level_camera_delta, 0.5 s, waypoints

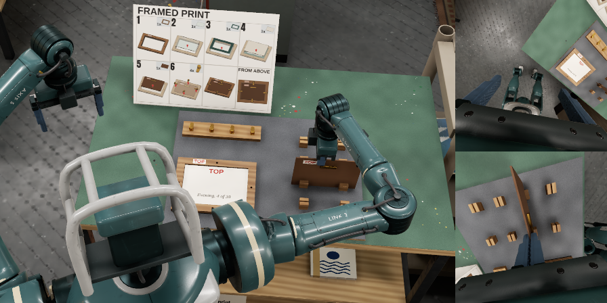R 277 1351 972, 1 100 0, -7 0 -100, 2. L -306 1043 853, 0 100 0, 93 0 38, 110. Base. Camera 1484, 2 80 59, 100 -2 0

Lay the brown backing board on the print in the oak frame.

R495470500499500501498 L500499500 B500500500
